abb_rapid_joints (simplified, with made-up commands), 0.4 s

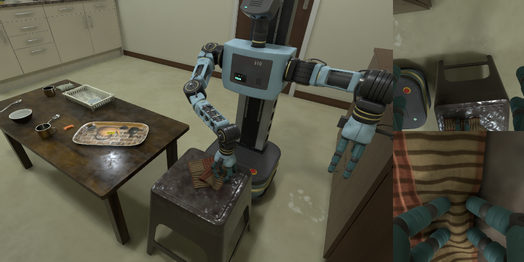R joints 66 -6 -83 57 64 -85 -24, 478 79 -11, 0 -1 -100, 5 100 -1, 14, tips 18 -15 131, 19 15 131, -19 17 131, -19 -17 131. L joints 108 66 -89 77 -87 108 7, 489 446 277, 0 0 -100, 100 -9 0, 112, tips 19 66 131, 19 -66 131, -19 -66 131, -19 66 131. Torso joints 370. Camera 1128 350 705, -69 -44 -57, -54 84 1
T_ROB_R: MoveAbsJ [65.5,-6.4,-82.8,57.0,63.8,-84.9,-24.3], v10, fine, tool0;
T_ROB_R: g_MoveTo 14.3;
T_ROB_R: Set_thumb [18.5,-15.1,131.0];
T_ROB_R: Set_index [18.6,15.4,131.0];
T_ROB_R: Set_middle [-18.6,16.6,130.8];
T_ROB_R: Set_ring [-18.6,-16.7,130.7];
T_ROB_L: MoveAbsJ [108.1,66.2,-89.1,77.3,-86.7,108.4,6.8], v10, fine, tool0;
T_ROB_L: g_MoveTo 111.7;
T_ROB_L: Set_thumb [18.6,66.1,131.0];
T_ROB_L: Set_index [18.6,-66.0,131.1];
T_ROB_L: Set_middle [-18.6,-66.0,131.1];
T_ROB_L: Set_ring [-18.6,66.1,131.0];
Set_torso [369.8];

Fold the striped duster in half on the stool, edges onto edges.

T_ROB_R: MoveAbsJ [65.3,-6.4,-82.8,56.9,63.7,-84.5,-24.4], v10, fine, tool0;
T_ROB_R: g_MoveTo 0.0;
T_ROB_R: Set_thumb [18.5,-6.6,131.1];
T_ROB_R: Set_index [18.6,7.3,131.2];
T_ROB_R: Set_middle [-18.6,9.5,130.8];
T_ROB_R: Set_ring [-18.6,-14.6,130.6];
T_ROB_L: MoveAbsJ [108.1,66.1,-89.1,77.2,-86.7,108.4,6.7], v10, fine, tool0;
